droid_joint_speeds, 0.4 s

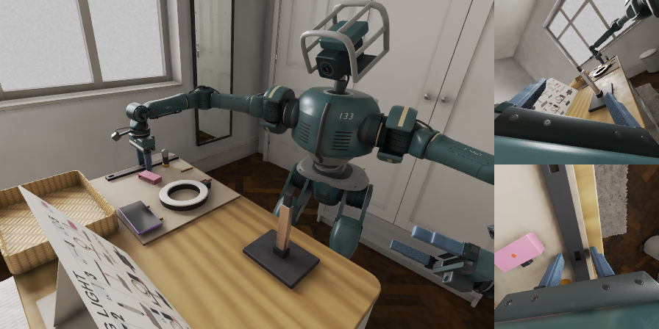R joints 94 83 -96 77 -89 89 6, 400 -590 823, -1 0 -100, -22 -98 1, 50. L joints 87 70 -105 75 15 82 -162, 483 300 965, 9 -98 16, -59 -18 -79, 110. Torso joints 260. Base. Camera 1015 248 1334, -76 -46 -45, -54 84 4

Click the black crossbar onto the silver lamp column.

[-0.02, 0.00, -0.01, 0.00, 0.01, -0.02, 0.00, 0.86, 0.00, 0.00, 0.00, 0.00, 0.00, 0.00, 0.00, 0.00, 0.000, 0.000, 0.000, 0.000]
